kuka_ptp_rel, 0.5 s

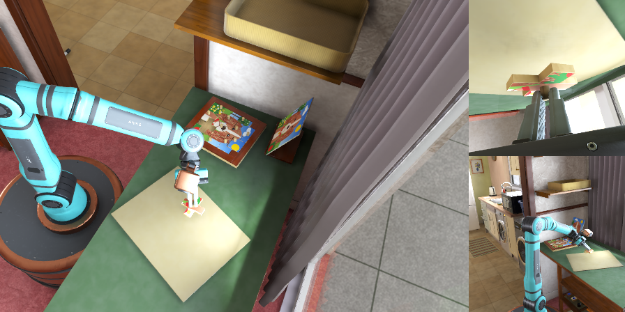R joints -9 1 116 -54 69 107, 661 -77 80, 19 -74 -65, 97 26 -1, 7. Camera 783 -594 1239, 0 54 -84, 99 13 8

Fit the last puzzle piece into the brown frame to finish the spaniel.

PTP_REL {A1 -2.47, A2 -5.12, A3 4.63, A4 -2.14, A5 -13.23, A6 -10.95}
GRIP(0.2)
